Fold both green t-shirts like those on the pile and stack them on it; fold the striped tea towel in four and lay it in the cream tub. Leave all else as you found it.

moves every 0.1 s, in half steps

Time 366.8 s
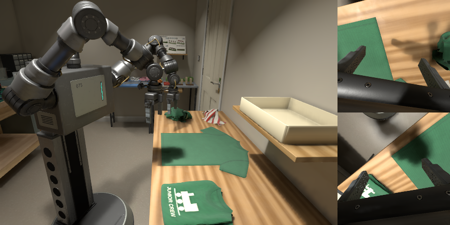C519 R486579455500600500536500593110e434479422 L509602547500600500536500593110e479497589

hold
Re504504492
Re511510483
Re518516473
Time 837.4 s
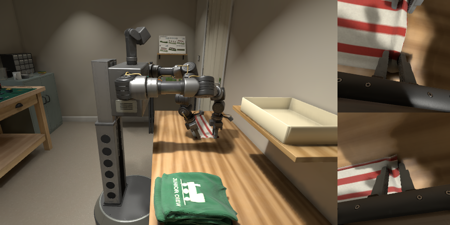C519 R579637525500600507505507400017e545544475 L553636523545589509505507400017e537537562

R499506512506500500500 L501506510506500500500
R500506508506500500496 L502506508506500500496
R499506510506500502500 L502504508506500502500
R500508508506500502496 L502506508506500502495
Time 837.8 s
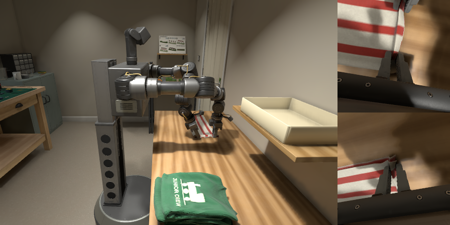C519 R579637526500599510505510401008e545545474 L553636524545588512505511401007e536537560

hold
R500506506504500500500
L502506504
hold
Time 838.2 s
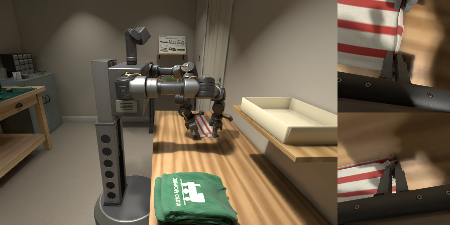C519 R579637527500599512505512401008e546545473 L553636525545588513505512401007e536537560

hold
hold
R500508504
hold
R500506504
hold
hold
R500508504
hold
R500506504
hold
hold
R500508504
hold
hold
R500506504
hold
hold
R500508504
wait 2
R500506504
L502508502
hold
R500508504
L502506502
hold
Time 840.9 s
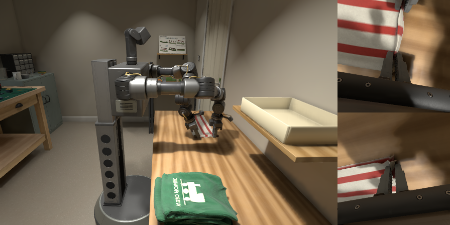C519 R579637527500599512505512401008e546545473 L553636525545588513505512401007e536537560

hold
hold
R500506504
hold
hold
R500508504
hold
hold
R500506504
hold
R500508504 L502508504
hold
L502506502
R500506504
hold
R500508504
hold
hold
R500506504
hold
R500508504 L502508504
hold
L502506502
R500506504
hold
R500508504
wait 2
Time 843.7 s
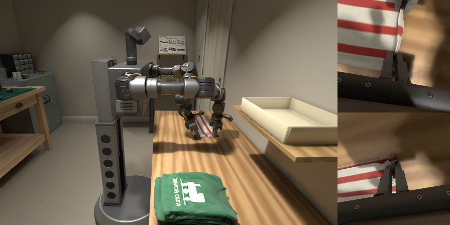C519 R579637527500599512505512401008e546545473 L553636525545588513505512401007e536537560

R500506504
R500506504500500502500 L502504502
R500502504498500502500 L502500502498498500500
R500498504 L502496502
R500492504496500500500 L502490502496498500500
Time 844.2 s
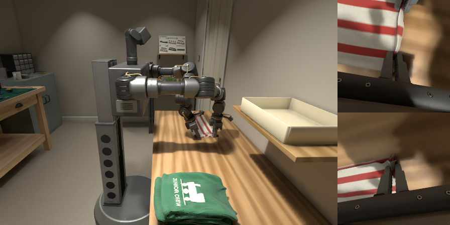C519 R579637527499599511505511401008e546545474 L553636525545588513506511401007e536537560

R500484502494500500500 L502482502494500500500
R498472502492500500500 L500472502492500500500
R500464502490500499500 L500462502490500499500
R500458504488502499500 L500458504488502499500
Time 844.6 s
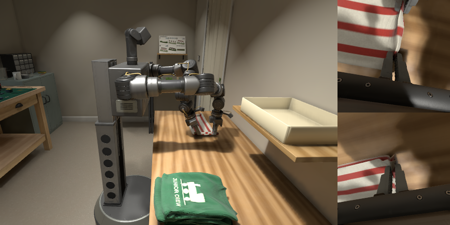C519 R579632528499600506505506400008e545541477 L553630525545589508506506400006e537533564

R500456504488504499500 L500456506488506499500
R498452504486508499500 L499452510486510499500
R500452504486510499500e490456539 L497452514486512501500
R500462504486514501500e489464549 L499462516486512501500
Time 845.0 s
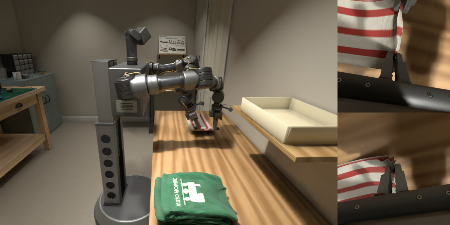C519 R579624528500600498501498400008e544535483 L553623527546589499501498400006e539526573

R500472504484516501500e487470549 L499474518486514501500
R498484504486518501500e489482551 L501486520486516501500
R498492502486518501500e487484551 L501492520486518501500
R498496502486518501500 L499496522486520501500
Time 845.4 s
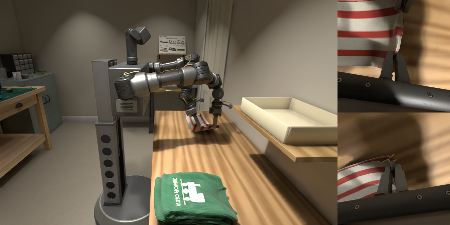C519 R579620529498599488488488401008e542530493 L553619531544589484489488401006e542524587

R498498504486518501500 L499496522488520501500
R498498504 L499498518492514502500
R498500502496506500500
hold
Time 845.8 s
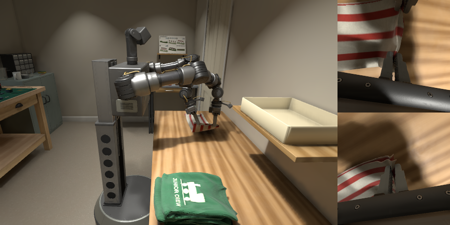C519 R578620530497598483482483403008e540531499 L553618534542588477482483403006e544526598

hold
hold
R500500502
hold
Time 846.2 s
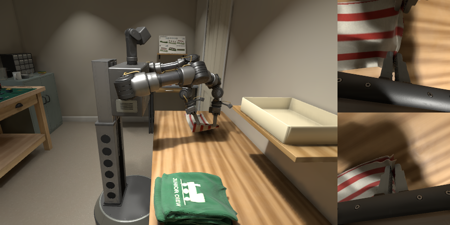C519 R578620529497599483482483403008e540531499 L553619533542588477482483403006e544526598

L500502502
hold
hold
hold
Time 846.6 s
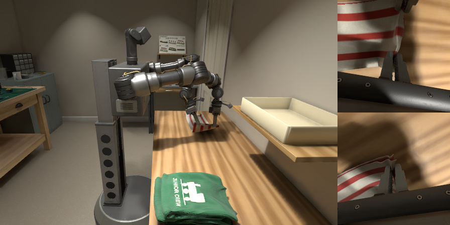C519 R578620529497599483482483403008e540531499 L553619534542588477482483403006e544526598

hold
hold
B501500507
B503500519
R500500502 B505500534
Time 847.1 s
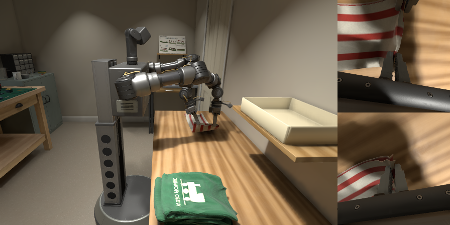C519 R579620532497599483483483403008e542531501 L553619536542588478484483403006e543526600

R500500506 L502500504 B506500546
R500500506 L502500506 B507500558
B509501567
B510501575
